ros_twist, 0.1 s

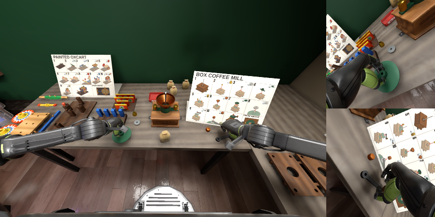R 409 -349 30, 10 -30 -95, 94 33 0, 16, tips 18 25 107, 17 68 108, 6 44 74, -10 40 66, -21 39 60. L 414 235 36, 0 1 -100, -100 0 0, 16, tips 15 -31 124, 24 -63 125, 6 -61 125, -10 -43 56, -22 -42 51. Base. Head 0 47. Camera 101 0 559, 69 0 -73, 0 -100 0

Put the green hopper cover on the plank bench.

right_twist: {linear: {x: 0.000, y: 0.000, z: 0.000}, angular: {x: 0.00, y: 0.00, z: 0.00}}
right_gripper: {position: 0.016}
right_thumb: {thumb_x: 0.000, thumb_y: 0.000, thumb_z: 0.000}
right_index: {index_x: 0.000, index_y: 0.000, index_z: 0.000}
right_middle: {middle_x: 0.000, middle_y: 0.000, middle_z: 0.000}
right_ring: {ring_x: 0.000, ring_y: 0.000, ring_z: 0.000}
right_little: {little_x: 0.000, little_y: 0.000, little_z: 0.000}
left_twist: {linear: {x: 0.000, y: 0.000, z: -0.016}, angular: {x: 0.00, y: 0.00, z: 0.00}}
left_gripper: {position: 0.001}
left_thumb: {thumb_x: -0.004, thumb_y: 0.022, thumb_z: 0.012}
left_index: {index_x: 0.000, index_y: 0.000, index_z: 0.000}
left_middle: {middle_x: -0.003, middle_y: -0.013, middle_z: 0.008}
left_ring: {ring_x: 0.000, ring_y: 0.000, ring_z: 0.000}
left_little: {little_x: 0.000, little_y: 0.000, little_z: 0.000}
cmd_vel: {linear: {x: 0.000, y: 0.000}, angular: {z: 0.00}}
head: {pan: 0.00, tilt: 0.00}
